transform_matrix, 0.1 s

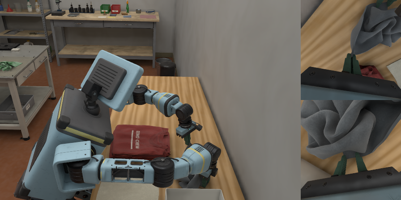R 673 -206 21, 0 0 -100, 73 68 0, 28. L 637 3 123, 18 -2 -98, -88 -46 -15, 2. Base. Camera 184 -1069 1041, 18 85 -49, 98 -20 2
right matrix: -0.684 0.730 -0.002 0.673 0.730 0.684 -0.001 -0.206 0.000 -0.002 -1.000 0.021; gripper: 0.028
left matrix: 0.446 -0.876 0.181 0.637 -0.889 -0.457 -0.020 0.003 0.101 -0.152 -0.983 0.123; gripper: 0.002
base: 0.000 0.000 0.000

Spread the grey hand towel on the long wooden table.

right matrix: -0.684 0.730 -0.002 0.673 0.730 0.684 -0.002 -0.206 0.000 -0.003 -1.000 0.018
left matrix: 0.445 -0.877 0.181 0.637 -0.890 -0.455 -0.020 0.003 0.100 -0.152 -0.983 0.123; gripper: 0.000
